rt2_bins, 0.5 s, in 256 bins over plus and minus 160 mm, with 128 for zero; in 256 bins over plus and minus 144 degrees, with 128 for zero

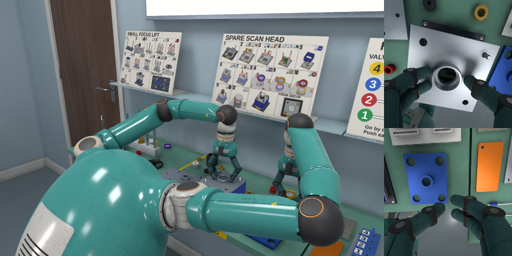R 367 -402 157, 1 0 -100, -1 -100 0, 7, tips 0 -13 146, 12 12 147, -12 12 147. L 393 -148 129, 0 0 -100, 17 -99 -1, 46, tips 0 31 145, 12 -32 146, -12 -31 146. Base. Camera -391 -651 651, 72 60 -34, 64 -77 0

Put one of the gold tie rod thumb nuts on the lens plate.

0 128 128 128 128 128 128 240 128 128 128 128 128 128 128 128 128 144 166 150 129 125 141 160 128 129 128 128 128 128 128 128 128 128 128 128
